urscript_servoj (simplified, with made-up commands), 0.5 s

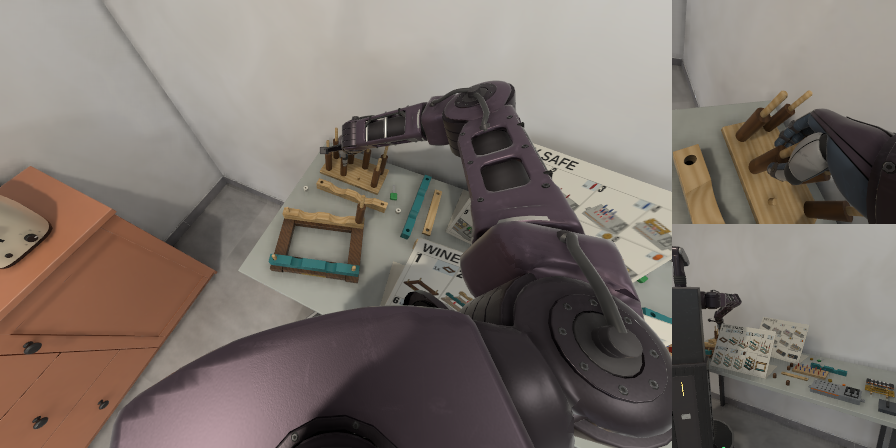R joints 85 30 -122 76 47 -43 87, 616 -163 87, 0 0 -100, 99 -16 0, 20, tips 13 22 105, 20 55 105, 5 55 105, -8 34 56, -18 33 50. Torso joints 723. Base. Camera 113 -17 644, 44 -10 -89, -23 -97 0
servoj([1.4781, 0.5202, -2.1311, 1.3234, 0.8268, -0.7421, 1.5218])
rq_move(191)
set_thumb([0.013, 0.022, 0.105])
set_index([0.020, 0.055, 0.105])
set_middle([0.005, 0.055, 0.105])
set_ring([-0.008, 0.034, 0.056])
set_little([-0.018, 0.033, 0.050])
set_torso([0.723])
set_base([0.000, 0.000, 0.0000])

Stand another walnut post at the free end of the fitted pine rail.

rq_move(248)
set_thumb([0.015, 0.042, 0.098])
set_index([0.019, 0.045, 0.102])
set_middle([0.005, 0.046, 0.102])
set_ring([-0.008, 0.034, 0.051])
set_little([-0.018, 0.033, 0.046])
set_base([0.000, 0.000, -0.0001])
